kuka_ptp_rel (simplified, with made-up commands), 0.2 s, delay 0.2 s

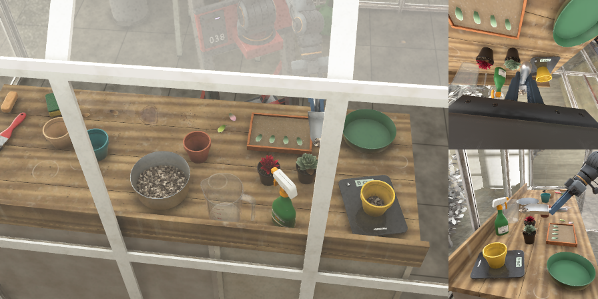R joints 3 0 119 -19 21 39, 668 -67 200, 65 -16 -74, 39 91 15, 18. Torso joints 567. Camera 1729 -768 1522, -60 22 -77, 38 92 -4

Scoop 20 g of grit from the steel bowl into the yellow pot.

PTP_REL {A1 -2.76, A2 6.19, A3 -8.03, A4 -0.44, A5 4.18, A6 0.36}
GRIP(0.0)
